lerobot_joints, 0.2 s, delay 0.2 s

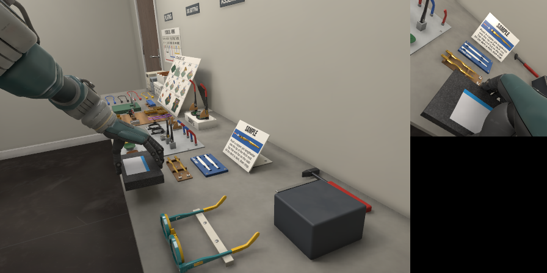R joints 20 65 -72 122 0 -66 95, 373 -229 70, -1 0 -100, 96 -27 -1, 85, tips 16 -1 125, 21 100 126, 4 98 125, -13 98 122, -27 96 106. Torso joints 852. Base. Camera 130 -868 382, 55 76 -35, 79 -61 -7
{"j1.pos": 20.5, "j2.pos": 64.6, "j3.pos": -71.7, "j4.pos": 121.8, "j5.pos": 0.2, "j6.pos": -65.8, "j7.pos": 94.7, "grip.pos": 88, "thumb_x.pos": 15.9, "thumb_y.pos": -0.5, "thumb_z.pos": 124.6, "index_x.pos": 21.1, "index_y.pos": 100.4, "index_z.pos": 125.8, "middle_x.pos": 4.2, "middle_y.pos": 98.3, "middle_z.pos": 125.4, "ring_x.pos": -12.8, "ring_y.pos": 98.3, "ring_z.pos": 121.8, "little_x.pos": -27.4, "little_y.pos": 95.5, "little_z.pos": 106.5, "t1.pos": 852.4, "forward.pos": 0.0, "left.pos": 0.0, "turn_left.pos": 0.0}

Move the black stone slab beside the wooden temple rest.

{"j1.pos": 19.7, "j2.pos": 62.7, "j3.pos": -71.9, "j4.pos": 119.4, "j5.pos": -1.2, "j6.pos": -65.2, "j7.pos": 95.2, "grip.pos": 73, "thumb_x.pos": 16.7, "thumb_y.pos": 49.4, "thumb_z.pos": 116.5, "index_x.pos": 20.9, "index_y.pos": 79.3, "index_z.pos": 128.8, "middle_x.pos": 4.4, "middle_y.pos": 82.4, "middle_z.pos": 123.8, "ring_x.pos": -12.4, "ring_y.pos": 87.5, "ring_z.pos": 122.7, "little_x.pos": -27.3, "little_y.pos": 95.4, "little_z.pos": 106.5, "t1.pos": 852.7, "forward.pos": 0.1, "left.pos": 0.1, "turn_left.pos": 0.0}
